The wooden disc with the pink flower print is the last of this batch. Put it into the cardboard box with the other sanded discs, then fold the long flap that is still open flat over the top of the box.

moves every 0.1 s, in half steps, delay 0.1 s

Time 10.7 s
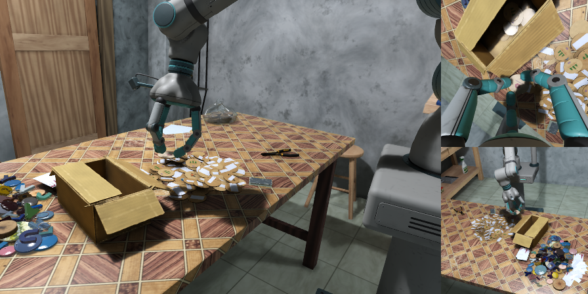C519 R473571434486596476552527581033t500481673i530508677m471506677e569450417

R423510450502526501500t500503499i477496490m523497490
R434512459501522502500m522497490
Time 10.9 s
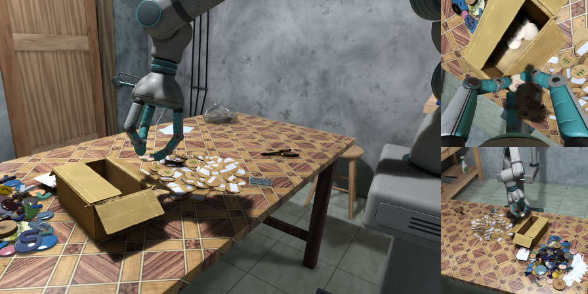C519 R463571428484597479561526575033t500481673i530508677m471506677e564453414

R449510467501516502500t500501500i478497491m521498491
R469508480501508502500t500498500i480498491m520499491
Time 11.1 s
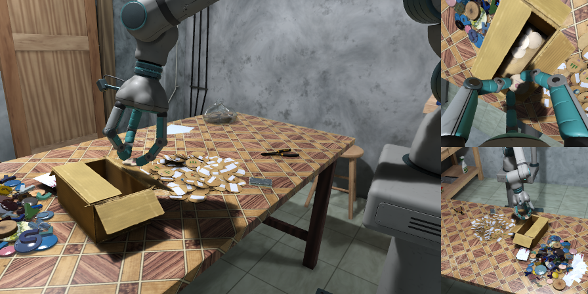C519 R455572423482597481567526569032t500483672i530508677m471506677e560457411

Rt500497501i481498492m519499493
R498498501i481499492m518500493
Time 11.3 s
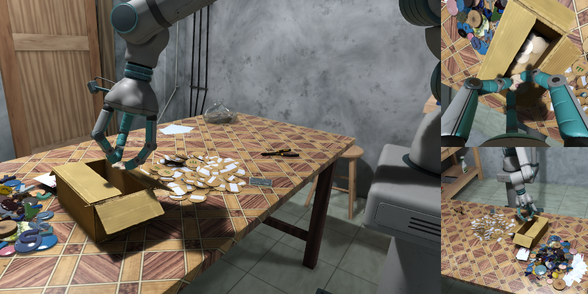C519 R452573420482597482570525567032t500483672i530508678m471506677e558459410

Rt500500501i480498491m519499492
R500500500500502500500t500502499i478496490m521498490
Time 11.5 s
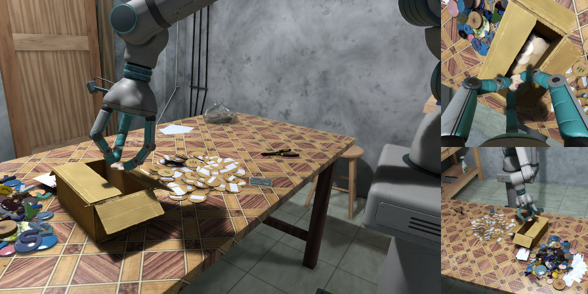C519 R451573420481597482570526567033t500481673i530508678m471506677e558459410

Rm522498491
Rt500501499i479497490m521498491
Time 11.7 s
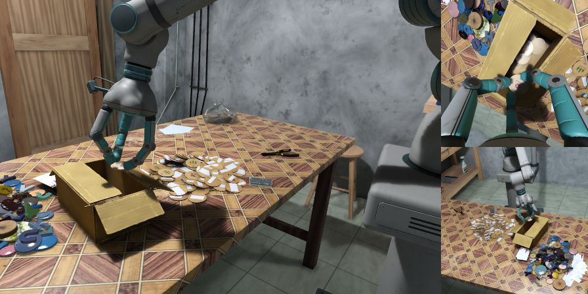C519 R451573420481597482570526566033t500481673i530508678m471506677e558459410

Rt500477506i479497491
Rt500470510
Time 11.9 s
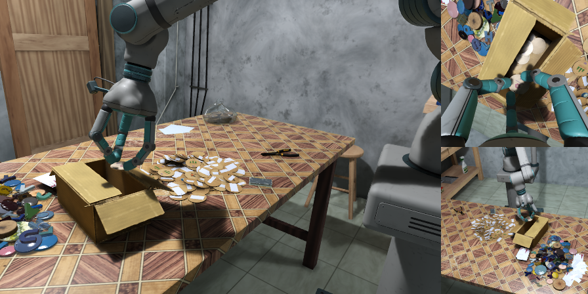C519 R451573420481597482570526566032t500482672i530508678m471506677e558459410

Rt500472507
Rt500471504
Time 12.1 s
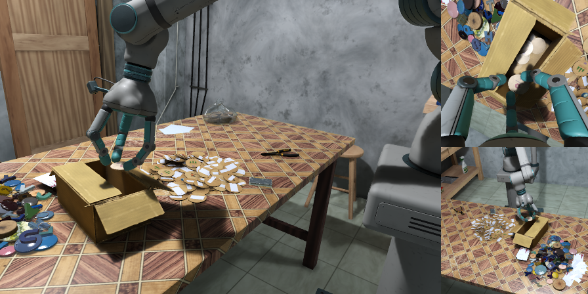C519 R451573420481597482570526566045t500463678i530508678m471506677e558459410

Rt500471501
Rt500471499
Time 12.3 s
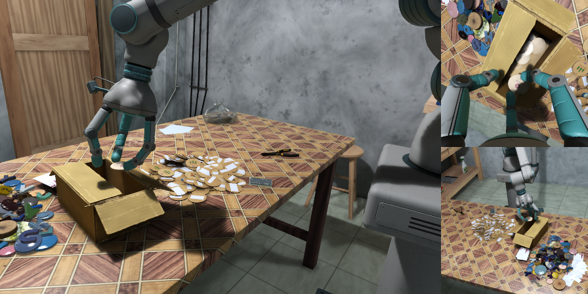C519 R451573420481597482570526566055t500448681i530508678m471506677e558459410

Rt500471496
Rt500471494
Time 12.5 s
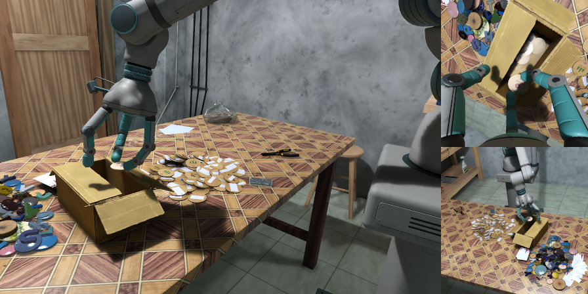C519 R451573420481597482570526566069t500427682i530508678m471506677e558459410

Rt500471492
Rt500472489
